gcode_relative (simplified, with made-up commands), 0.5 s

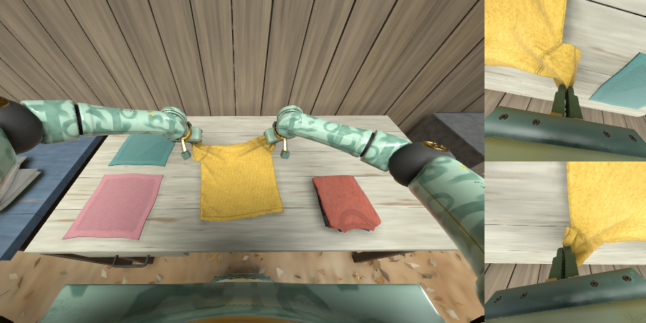R 625 -137 895, 50 2 -87, -24 97 -11, 3. L 622 204 894, 50 -1 -86, 1 100 0, 4. Base. Head 0 52. Camera 137 0 1380, 61 0 -79, 0 -100 0

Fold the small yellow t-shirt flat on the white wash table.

T1 G91 G1 X-17.6 Y-3.5 Z-4.3 A-0.4 B1.3 C0.1 S0.0
T2 G91 G1 X-3.6 Y0.9 Z-4.8 A-0.1 B1.0 C0.0 S5.8
